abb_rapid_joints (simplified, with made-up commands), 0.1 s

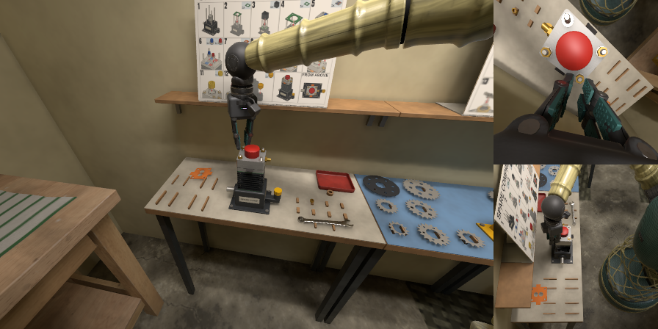R joints 138 19 57 98 -46 -75 46, 688 28 221, 0 1 -100, -23 97 1, 19. Torso joints 443. Camera 139 1 509, 82 2 -57, 2 -100 0
MoveAbsJ [137.7,19.3,57.2,97.5,-45.9,-75.1,45.8], v10, fine, tool0;
g_MoveTo 19.3;
Set_torso [442.7];

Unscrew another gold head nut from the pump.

MoveAbsJ [141.2,17.8,52.2,97.9,-42.1,-72.3,65.9], v200, fine, tool0;
